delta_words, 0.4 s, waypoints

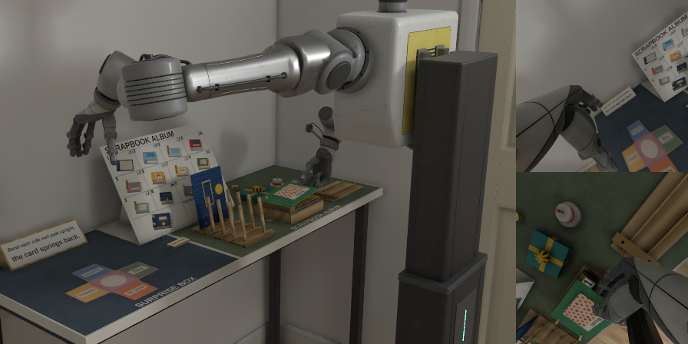R 152 687 2163, -59 33 -73, 17 94 29, 15, tips 16 35 134, 26 66 135, 7 66 135, -11 43 69. L -370 427 1558, 0 100 0, 78 0 -62, 104, tips 9 10 133, 25 -112 135, 6 -113 135, -11 -113 131. Base. Camera 766, 0 29 96, 100 0 0

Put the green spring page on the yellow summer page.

R right 7 down 1 away 8 close 1t500501500i500500500m499501500r500500502 L right 0 tipaway 0
